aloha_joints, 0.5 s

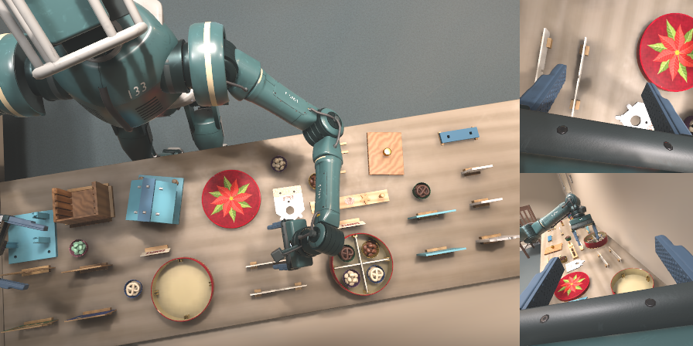R joints 29 54 -8 113 -55 58 -46, 447 -177 371, 27 96 -9, 96 -27 1, 110. L joints 33 54 -15 91 -92 101 -66, 457 337 157, 4 -50 -86, -100 -8 1, 91. Torso joints 409. Base. Camera 465 300 1182, -20 1 -98, 6 100 0
[0.572, 0.938, -0.256, 1.593, -1.600, 1.768, -1.157, 0.83, 0.499, 0.944, -0.139, 1.969, -0.960, 1.013, -0.808, 1.00, 0.409, 0.000, 0.000, 0.000]

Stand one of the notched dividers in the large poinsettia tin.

[0.686, 0.823, -0.380, 1.342, -1.708, 1.711, -1.302, 0.51, 0.498, 0.944, -0.138, 1.970, -0.960, 1.013, -0.809, 1.00, 0.409, 0.000, 0.000, 0.000]
